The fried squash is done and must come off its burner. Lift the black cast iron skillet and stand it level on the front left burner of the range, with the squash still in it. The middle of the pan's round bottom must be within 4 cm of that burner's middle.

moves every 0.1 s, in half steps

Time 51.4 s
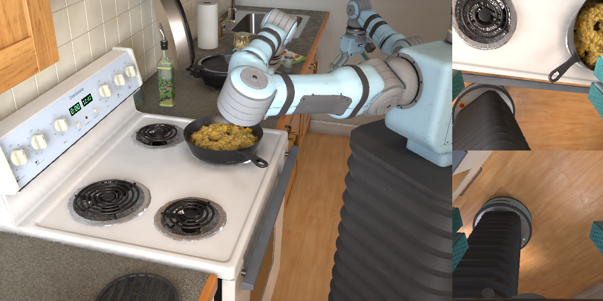C529 R604646650500600500587500549120e632608600 L511617527471590532510470595120e509580454

hold
L499500503502500499500
L497498517507500501500e500506500
L489494540518502501500e497506503
L482490567531504501500e494518511
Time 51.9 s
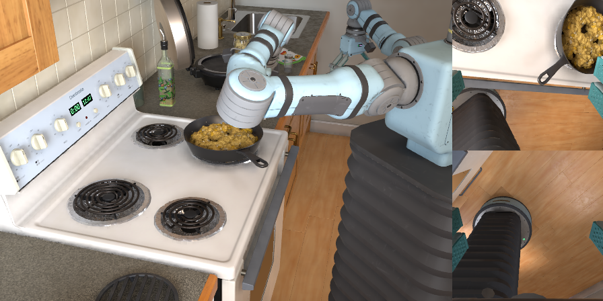C529 R604646650500600500587500549120e632608600 L509616533471587540511461591120e509581454

L475482590544504504500e491532513
L467470607553506507500e490544516
L461456618563508509500e490554518
L458446620570510514500
L458438611575512521500
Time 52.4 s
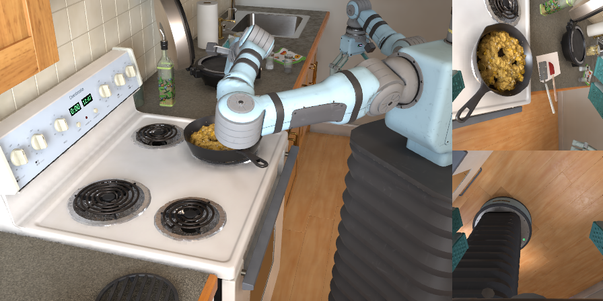C529 R604646650500600500587500549120e632608600 L498607562470552580521422559120e506594459

L461436594579514528500
L473444571576516536500
L491460548568520544500
L505482526559522548500
L506504508547522551500
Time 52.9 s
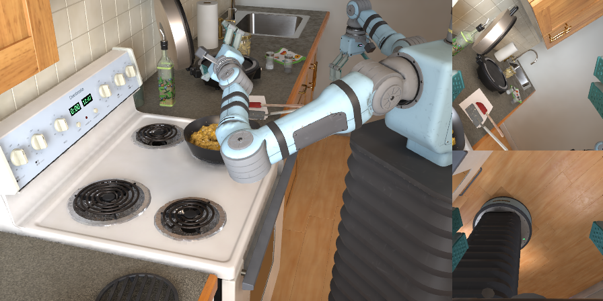C529 R604646650500600500587500549120e632608600 L494596576481488597557418501120e510614461

L498530496534522546500
L494558492521524541500
L489580490510526531500
L490598492496528520500
L500616491485530511500
